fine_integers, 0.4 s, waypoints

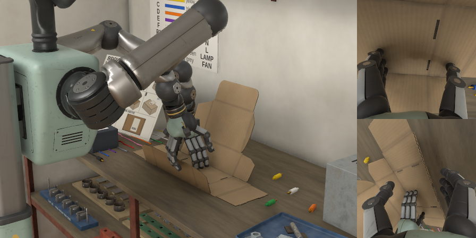R 476 -75 950, 31 -11 -94, -89 32 -33, 100, tips 0 -59 145, 23 58 147, 0 59 147, -23 63 147. L 575 86 867, 5 -1 -100, 0 100 -1, 126, tips 0 76 145, 23 -75 146, 0 -74 146, -23 -74 146. Base. Camera -546 -1418 1591, 56 77 -30, 81 -59 -1
47565,-7544,94964,-16726,23869,-3996,10020,0,-5916,14522,2303,5819,14737,0,5875,14714,-2303,6264,14747,57543,8566,86718,-23,30958,-112,12610,0,7616,14474,2303,-7518,14590,0,-7437,14633,-2303,-7430,14644,0,0,0

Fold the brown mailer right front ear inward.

44178,-12378,96901,-11427,27675,-2643,12610,0,-7500,14526,2303,7373,14700,0,7278,14724,-2303,7434,14675,57492,8666,85564,-53,30929,168,12610,0,7237,14649,2303,-6661,14902,0,-7427,14620,-2303,-7440,14694,-16,-8,-2
